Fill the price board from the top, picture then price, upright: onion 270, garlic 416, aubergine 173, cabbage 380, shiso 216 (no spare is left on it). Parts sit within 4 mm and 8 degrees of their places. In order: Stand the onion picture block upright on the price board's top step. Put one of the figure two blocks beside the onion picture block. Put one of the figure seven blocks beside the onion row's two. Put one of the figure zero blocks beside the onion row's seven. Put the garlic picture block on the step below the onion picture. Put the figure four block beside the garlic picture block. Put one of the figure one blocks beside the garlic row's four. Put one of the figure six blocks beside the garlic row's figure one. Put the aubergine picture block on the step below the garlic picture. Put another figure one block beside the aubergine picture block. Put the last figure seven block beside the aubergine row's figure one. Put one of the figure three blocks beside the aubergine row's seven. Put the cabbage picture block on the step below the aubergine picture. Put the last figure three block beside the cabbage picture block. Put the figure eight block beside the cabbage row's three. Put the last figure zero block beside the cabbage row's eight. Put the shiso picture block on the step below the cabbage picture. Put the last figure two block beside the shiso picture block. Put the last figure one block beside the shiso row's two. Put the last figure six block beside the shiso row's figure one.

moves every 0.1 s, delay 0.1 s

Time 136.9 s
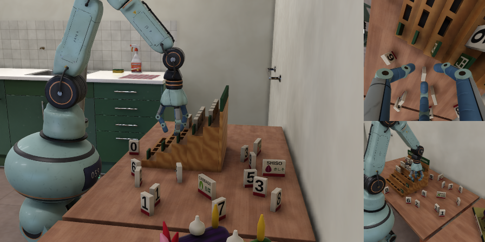C514 R497588565500600502596501472045t500470647i526516646m474515647e436465573

R492511448499503500500
R492512448
R492513449498502500500
R492513449498503500500
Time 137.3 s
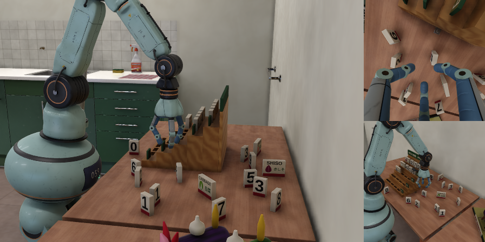C514 R493593543500600502595500469045t500470647i526516646m474515647e439467566

R492514449
R492515449499502500500
R492515450499502500500
R493514453499502500500
